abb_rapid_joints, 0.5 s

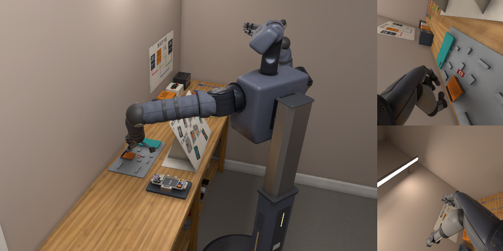R joints 34 34 18 130 48 -68 97, 527 -295 631, 63 77 11, 77 -64 5, 96, tips 15 -12 123, 21 106 124, 4 106 125, -13 107 122, -28 104 102. L joints 74 63 -123 87 -31 -14 77, 566 410 62, 45 36 -82, -66 75 -3, 8, tips 18 -31 107, 18 -63 108, 7 -44 74, -10 -40 66, -22 -39 59. Torso joints 828. Base. Camera -920 1058 1135, 71 -49 -50, -55 -83 4
T_ROB_R: MoveAbsJ [34.3,33.6,18.3,129.7,47.8,-68.4,97.3], vmax, fine, tool0;
T_ROB_R: g_MoveTo 96.0;
T_ROB_R: Set_thumb [14.9,-12.1,123.1];
T_ROB_R: Set_index [21.1,105.6,124.2];
T_ROB_R: Set_middle [3.9,106.3,125.3];
T_ROB_R: Set_ring [-12.5,106.7,121.6];
T_ROB_R: Set_little [-28.1,104.4,102.2];
T_ROB_L: MoveAbsJ [74.4,63.3,-122.5,87.2,-30.7,-14.3,76.7], vmax, fine, tool0;
T_ROB_L: g_MoveTo 7.9;
T_ROB_L: Set_thumb [17.7,-30.6,106.5];
T_ROB_L: Set_index [17.6,-63.5,108.2];
T_ROB_L: Set_middle [6.6,-43.6,73.7];
T_ROB_L: Set_ring [-9.6,-40.5,66.1];
T_ROB_L: Set_little [-21.6,-39.3,59.4];
Set_torso [827.5];
Set_base [0.0,0.0,0.0];

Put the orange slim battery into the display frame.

T_ROB_R: MoveAbsJ [34.3,33.5,18.3,129.6,47.8,-68.3,97.2], vmax, fine, tool0;
T_ROB_R: Set_thumb [14.9,-12.0,123.1];
T_ROB_L: MoveAbsJ [72.0,61.5,-120.7,83.9,-32.3,-12.1,77.2], vmax, fine, tool0;
T_ROB_L: g_MoveTo 8.2;
T_ROB_L: Set_thumb [17.7,-30.4,106.6];
T_ROB_L: Set_index [17.6,-63.4,108.1];
T_ROB_L: Set_middle [6.5,-43.8,73.5];
T_ROB_L: Set_ring [-9.6,-40.5,66.2];
T_ROB_L: Set_little [-21.4,-39.2,59.4];
